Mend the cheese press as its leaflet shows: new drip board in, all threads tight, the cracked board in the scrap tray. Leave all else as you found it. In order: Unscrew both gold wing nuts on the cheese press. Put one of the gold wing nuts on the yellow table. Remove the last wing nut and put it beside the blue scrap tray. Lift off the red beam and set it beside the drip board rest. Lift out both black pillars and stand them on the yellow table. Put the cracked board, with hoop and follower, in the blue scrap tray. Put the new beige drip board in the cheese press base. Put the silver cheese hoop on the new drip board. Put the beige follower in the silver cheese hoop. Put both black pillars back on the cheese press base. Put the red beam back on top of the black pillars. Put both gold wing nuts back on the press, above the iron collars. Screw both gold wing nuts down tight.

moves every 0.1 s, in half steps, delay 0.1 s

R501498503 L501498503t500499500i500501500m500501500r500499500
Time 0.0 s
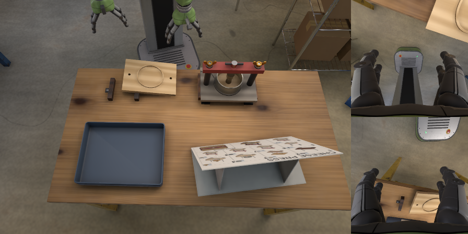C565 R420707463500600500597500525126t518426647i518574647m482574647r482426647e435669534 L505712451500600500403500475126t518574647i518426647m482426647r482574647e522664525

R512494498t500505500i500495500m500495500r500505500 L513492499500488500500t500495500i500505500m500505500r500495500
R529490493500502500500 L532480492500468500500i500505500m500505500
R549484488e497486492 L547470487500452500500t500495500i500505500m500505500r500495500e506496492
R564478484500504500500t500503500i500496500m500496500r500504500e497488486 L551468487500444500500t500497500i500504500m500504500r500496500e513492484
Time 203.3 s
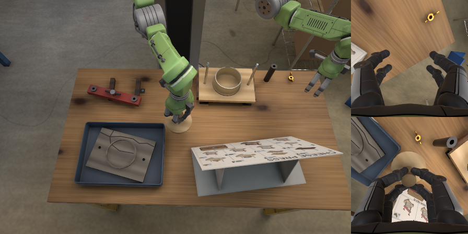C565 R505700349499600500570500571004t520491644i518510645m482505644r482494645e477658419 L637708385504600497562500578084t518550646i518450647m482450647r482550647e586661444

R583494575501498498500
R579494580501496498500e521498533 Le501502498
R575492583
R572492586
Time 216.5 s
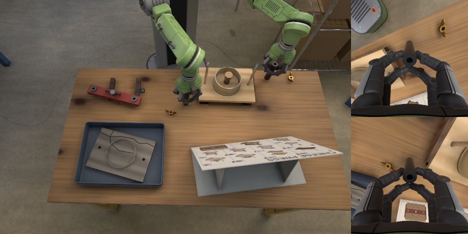C565 R509713374500600500594500535018t518484646i518518646m482505642r482494642e476657445 L599714408500600500591500458018t518517646i518482646m482494642r482505641e567662478

R506408511 L484412491
R510400517 L476406485
R516400524 L470406478
R523408532e510474498 L462410473502498501500e495438467
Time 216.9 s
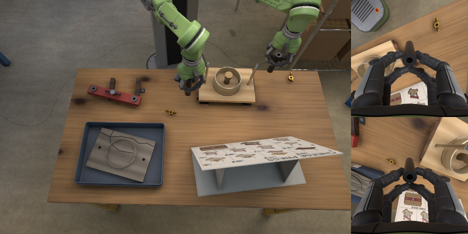C565 R511693377500600499594500535018t518484646i518518646m482505642r482494642e478650445 L595695404501600499591499458018t518517646i518482646m482494642r482505641e567654474

R530412541 L457414468
R538420549 L451420466
R541428557 L448424464
R541438557 L451432468
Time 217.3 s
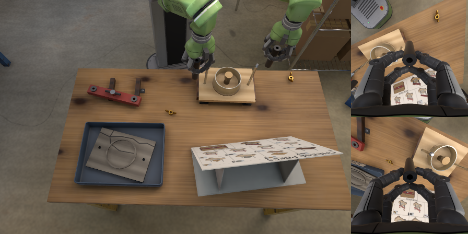C565 R519676387500600499594500535018t518484646i518518646m482505642r482494642e481642449 L585678397500600500591500459018t518517646i518482646m482494642r482505641e564641467

R533454549 L461446474
R523472534 L474464484
R511486516
R502496505 L496496500
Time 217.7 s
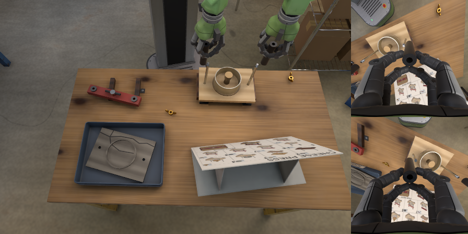C565 R525669394500600499594500535018t518484646i518518646m482505642r482494642e483635453 L579670393500600500591500459018t518517646i518482646m482494642r482505641e562634463

hold
hold
R497498503
hold
hold
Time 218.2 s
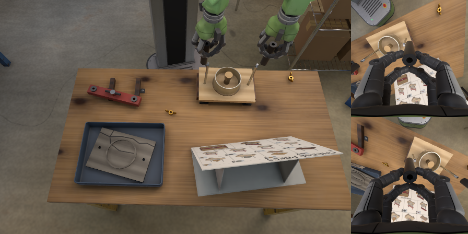C565 R525669394500600500594500535018t518484646i518518646m482505642r482494642e483635453 L579670393500600500591500459018t518517646i518482646m482494642r482505641e562634463

L499498502
R505500504 L492500503
R515502506501498498500 L481502505498500499500
R518504508499498497500e509502499 L473502506e488502508
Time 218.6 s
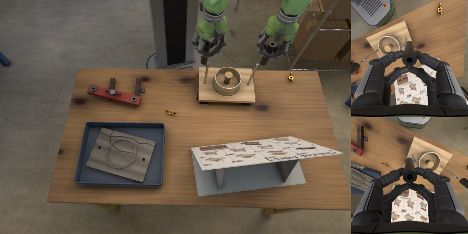C565 R526670394500600500594500535018t518484646i518518646m482505642r482494642e484635452 L577670393500600500591500459018t518517646i518482646m482494642r482505641e561635464

R517504507e507504499 L478504506e491500505
R510504507499500497500e504502500 L485504504e494500504
R505502504 L492504503
R499500502
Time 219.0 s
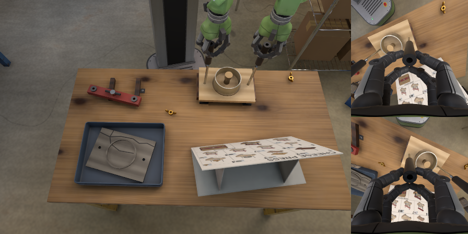C565 R529671395502600500593499536018t518484646i518518646m482505642r482494642e484635453 L574671393500600499591499459018t518517646i518482646m482494642r482505641e560635465

hold
hold
L498498504498500499500
hold
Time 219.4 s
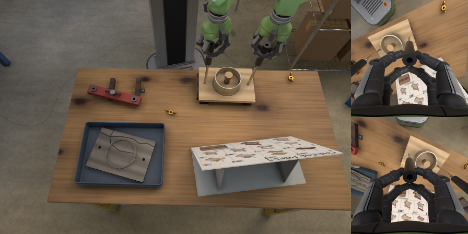C565 R529671395502600500593499536018t518484646i518518646m482505642r482494642e484636453 L574671393500600499591499459018t518517646i518482646m482494642r482505641e560635466

hold
hold
R497502503 L497500501
R497506503 L497504503
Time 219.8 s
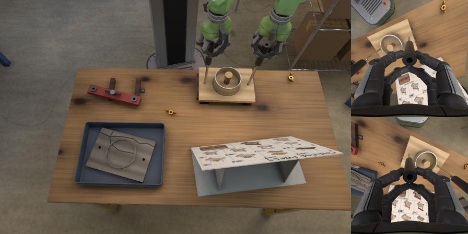C565 R529671395502600500593499536018t518484646i518518646m482505642r482494642e484636453 L574672393501600499591499459018t518517646i518482646m482494642r482505641e560635466

R498512504499502502500 L497510503500502500500
R498514504i500474488e500502500 L497516503e500502500
R498508504500500500500
L498502504
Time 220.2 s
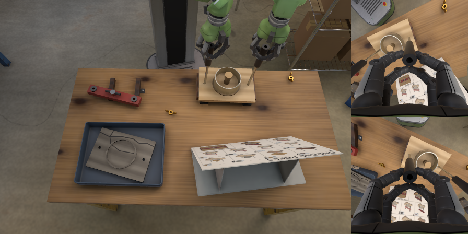C565 R529674395501600500594499535018t518484646i518518646m482505642r482494642e484636454 L574674393500600499591499458018t518517646i518482646m482494642r482505641e559636466

hold
R497498501
hold
hold
hold
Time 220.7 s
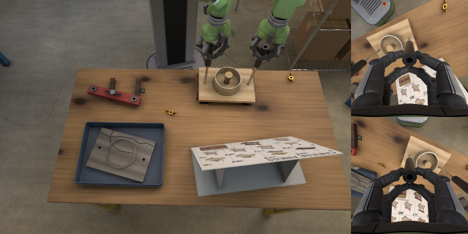C565 R529674395501600500594499535018t518484646i518518646m482505642r482494642e484637454 L574674393500600499591499458018t518517646i518482646m482494642r482505641e559636466

R498520504 L498518504
R498542504 L498542504
R499564502 L497564501
R498574499e495544502 L497574501
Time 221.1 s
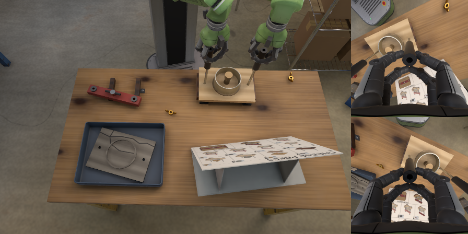C565 R529682395501600500594499535018t518484646i518518646m482505642r482494642e484643454 L574683394501600499591499458018t518517646i518482646m482494642r482505641e559642467

R497582501e492544508 L499582502e499540508
R498582504e496524505 L498582504e499536508
R498572504 L498572504
R497568503 L498566504
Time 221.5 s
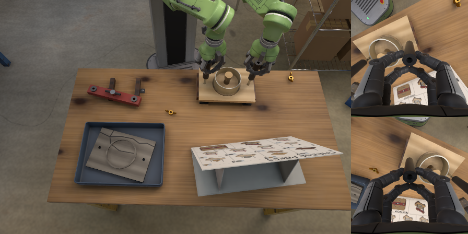C565 R529700395500600500594499535018t518484646i518518646m482505642r482494642e482649456 L574700394500600500591500458018t518517646i518482646m482494642r482505641e559651469

R497550501 L499550502
R497534501 L497534501
R497516503 L497516501
L498504504
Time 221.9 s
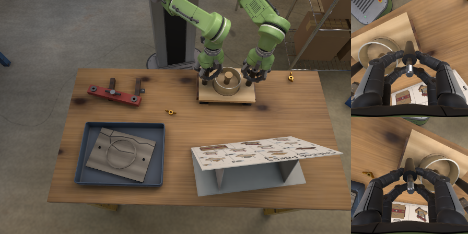C565 R529708395501600500594499535018t518484646i518518646m482505642r482494642e482653457 L574708393500600499591499458018t518517646i518482646m482494642r482505641e559654470

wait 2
Rt500512495i500480492m500492496r500508496 Lt500487495i500519493m500508497r500492497
Rt500504499i500493498m500497499r500503499 L497498501t500495498i500507498m500503499r500497499
R497498501t500499500i500501500m500501500r500499500 Lt500501500i500499500m500499500r500501500
Rt500499500i500501500m500501500r500499500 Lt500501500i500499500
Rt500498500i500501500m500502500r500498500 L499498502t500502500i500498500m500498500r500502500
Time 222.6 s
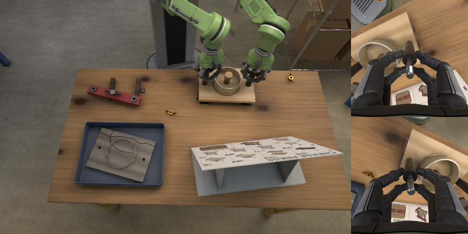C565 R529708395501600500594499535022t518482647i518520647m482507643r482493643e482653457 L574708393501600499591499458022t518518646i518481646m482492642r482507642e559654470

R499492502t500498500i500501500m500502500r500498500 L499492502t500502500i500498500m500498500r500502500
R499462502t500494500i500505500m500508501r500492501 L499464502t500506500i500495500m500492501r500508501
R499432502t500489500i500511500m500517503r500483503 L498434504t500508500i500493500m500486503r500515503
R499412502t500485500i500515500m500523503r500477503 L498412504t500506500i500495500m500486503r500515503
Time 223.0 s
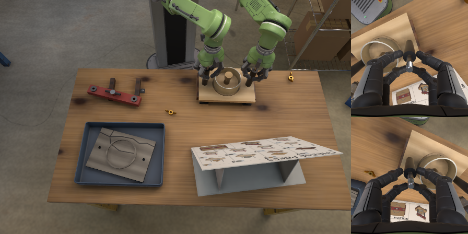C565 R529701395501600499594499535032t518476647i518525647m482514644r482486644e482650456 L574701393500600499591499458032t518524647i518476647m482486643r482514643e559652470

R494412504t500487500i500513500m500521503r500479503 L499406502502498501500i500497500m500489503r500512503
R476438500500496500500i500507500m500515502r500486502 L503430503502496501500m500493502r500507502
R451474496502492501500m500508501r500492501 L508460506502494501500r500504501
R426502494502486501500 L518484510502494501500
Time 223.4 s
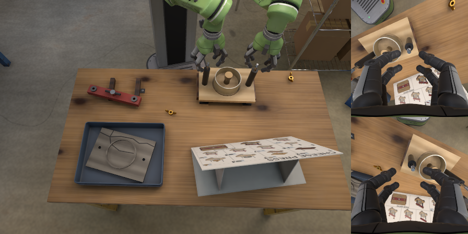C565 R524688395502600499593499538057t518464647i518536647m482535647r482465647e480645456 L575687394500600499592500461037t518527647i518473647m482474647r482525646e560645468

R410516492499482502500 L528494512500492500500
R403524493499478502500 L534502517500488500500m500499500
R400528494499476502500 L541506520500484500500r500501500
R398530493499474502500 L545514522500482500500
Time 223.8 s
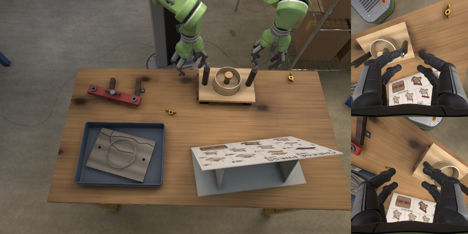C565 R504693393502600499585499552057t518463647i518536647m482536647r482464647e469648461 L583687397500600499595500469037t518527647i518473647m482473647r482526646e563645469

R401530492501474503500e461506516 L545518522501480498500
R401530492501474503500e466502514 L546520520501478498500
R401530492499472502500e468504513 L544522519500478500500
R401530492499470502500e469506511 L544524519500478500500
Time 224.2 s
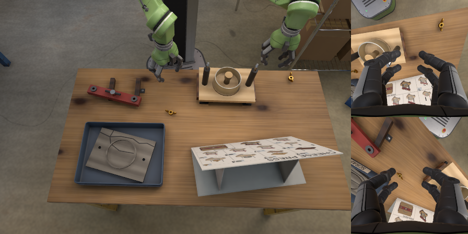C565 R485699392501600500575499566057t518463647i518536647m482536647r482463647e463649464 L592691400500600499598500482037t518527647i518473647m482473647r482527646e566647471

R401528492499470502500 L545522522500478500500
R403528493499472502500 L545522522500478500500
R402530495499472502500 L544522519500478500500
R401530492499472502500 L544522519501478498500
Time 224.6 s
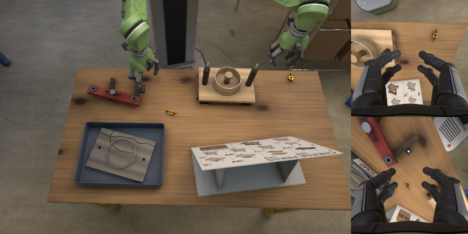C565 R461706390501600500556500583057t518463647i518536647m482536647r482463647e455651467 L603697404499600500600501501037t518527647i518473647m482473647r482527646e570651473

R401530492499472502500 L543522521501480498500
R401528492499474502500 L541524520500480500500
R401528492499476502500 L542526518500482500500
R401528492499478502500 L537524516500486500500
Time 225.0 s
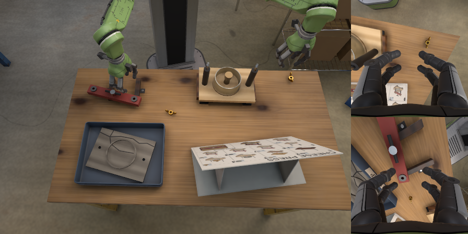C565 R442712389501600500541499591057t518463647i518536647m482536647r482463647e451652466 L611702408499600500599501514037t518527647i518473647m482473647r482527646e573653474

R407528495499480502500 L530522515498488499500
R422524495499486502500 L521518511499490497500
R441516496499490502500 L512516507501494498500
R466508498 L507508505
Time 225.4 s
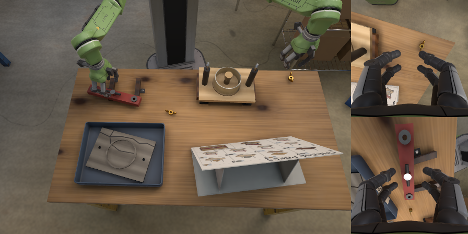C565 R423718387501600501528499596057t518463647i518536647m482536647r482463647e444652461 L617707410500600500597500523037t518527647i518473647m482473647r482527646e576655474

hold
hold
hold
hold
